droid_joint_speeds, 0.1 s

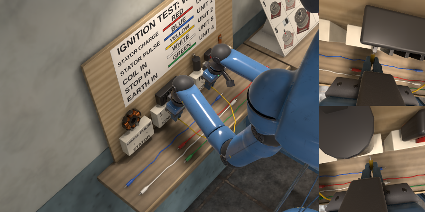R joints -10 17 88 -3 -88 10, 600 -137 944, 31 0 -95, 0 -100 0, 11. L joints -18 21 83 -5 -89 17, 601 69 944, 27 0 -96, -1 -100 0, 11. Torso joints 780. Base. Camera -299 869 2397, 51 -41 -75, -73 -67 -12

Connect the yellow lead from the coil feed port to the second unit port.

[0.03, 0.21, -0.33, 0.01, 0.11, -0.02, 1.00, 0.04, 0.21, -0.36, 0.01, 0.14, -0.03, 1.00, 0.000, 0.000, 0.000, 0.00]
